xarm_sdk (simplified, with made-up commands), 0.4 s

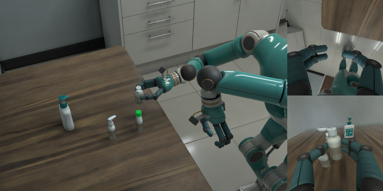R 653 -215 134, 99 11 -10, 10 -99 -6, 30, tips 0 -25 145, 12 21 146, -12 24 146. L 560 239 268, -7 18 -98, 12 -98 -19, 35, tips 0 27 129, 12 -25 130, -12 -25 130. Camera 1034 959 1202, -24 -71 -66, -93 35 -4
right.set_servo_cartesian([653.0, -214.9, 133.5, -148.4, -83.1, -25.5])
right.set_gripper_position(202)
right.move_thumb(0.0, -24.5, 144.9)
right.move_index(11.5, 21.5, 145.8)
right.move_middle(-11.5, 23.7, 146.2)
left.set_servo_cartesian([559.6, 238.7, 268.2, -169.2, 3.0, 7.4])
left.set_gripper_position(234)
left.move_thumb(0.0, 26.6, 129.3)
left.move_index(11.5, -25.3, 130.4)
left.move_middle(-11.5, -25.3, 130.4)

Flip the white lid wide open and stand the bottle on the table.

right.set_servo_cartesian([676.7, -296.2, 91.8, -134.9, -83.0, -47.6])
right.set_gripper_position(102)
right.move_thumb(0.0, -2.4, 136.4)
right.move_index(11.5, 9.2, 141.7)
right.move_middle(-11.5, 5.3, 140.3)
left.set_servo_cartesian([559.5, 238.9, 268.6, -169.2, 3.0, 7.4])
left.move_thumb(0.0, 26.4, 129.0)
left.move_index(11.5, -25.0, 130.4)
left.move_middle(-11.5, -25.0, 130.4)
